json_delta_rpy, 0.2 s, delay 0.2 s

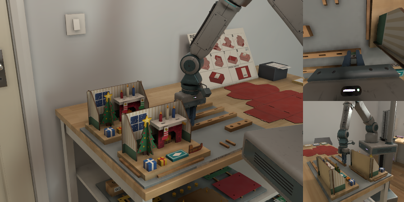R 433 276 45, 0 0 -100, -32 95 0, 15. Camera -577 711 549, 90 -26 -36, -27 -96 1

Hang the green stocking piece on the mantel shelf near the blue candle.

{"arm": {"position": {"x": 0.1, "y": 0.2, "z": 20.9}, "grip": 0.08}}
